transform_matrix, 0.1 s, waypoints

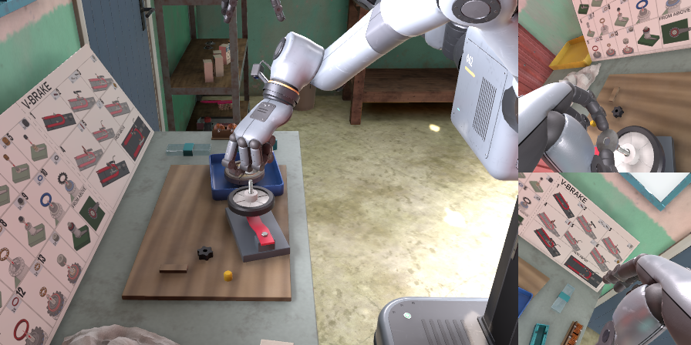R 575 -193 332, 0 0 -100, 100 0 0, 96, tips 17 -13 122, 29 106 123, 6 107 125, -18 107 121. L 569 155 128, 1 2 -100, -62 -78 -2, 12, tips 17 -26 108, 26 -65 109, 6 -44 65, -13 -42 58. Camera 522 952 581, 4 -87 -49, -100 -3 -1
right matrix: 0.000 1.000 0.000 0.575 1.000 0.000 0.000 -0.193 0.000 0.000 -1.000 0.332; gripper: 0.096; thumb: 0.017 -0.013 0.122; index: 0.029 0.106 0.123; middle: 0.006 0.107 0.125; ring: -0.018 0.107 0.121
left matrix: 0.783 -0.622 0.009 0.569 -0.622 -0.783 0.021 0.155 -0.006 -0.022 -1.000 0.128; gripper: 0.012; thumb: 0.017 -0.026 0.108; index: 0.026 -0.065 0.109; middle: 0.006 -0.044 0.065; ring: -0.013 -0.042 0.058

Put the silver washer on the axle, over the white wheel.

right matrix: -0.006 1.000 -0.001 0.575 1.000 0.006 0.000 -0.193 0.000 -0.001 -1.000 0.331
left matrix: 0.782 -0.623 0.010 0.570 -0.623 -0.782 0.019 0.155 -0.005 -0.021 -1.000 0.108; gripper: 0.000; thumb: 0.018 -0.027 0.106; index: 0.026 -0.061 0.107
